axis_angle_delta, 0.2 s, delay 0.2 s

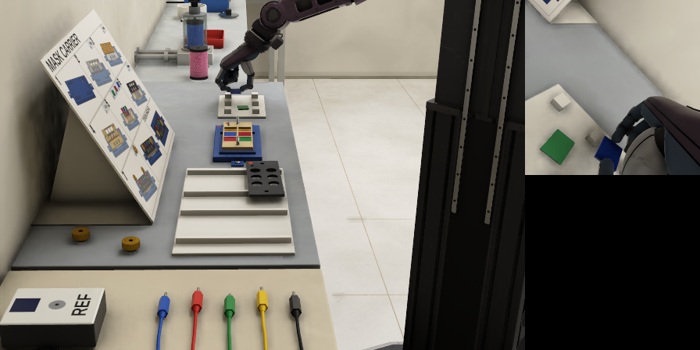R 68 -572 33, 0 0 -100, 78 -63 0, 11, tips 14 22 91, 14 55 91, 5 37 55, -9 34 50, -18 34 45. Base. Camera 1250 627 522, -67 -63 -38, -69 73 1

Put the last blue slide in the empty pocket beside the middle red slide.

position: 7.1 8.3 1.9; rotation: 0.48 -0.17 -0.86 3.7; gripper: 0.8; thumb: 0.0 0.1 -0.1; index: 0.0 -0.3 -0.1; middle: 0.0 0.0 0.0; ring: 0.0 0.0 0.0; little: 0.0 0.0 0.0
base: 0.0 0.0 0.0
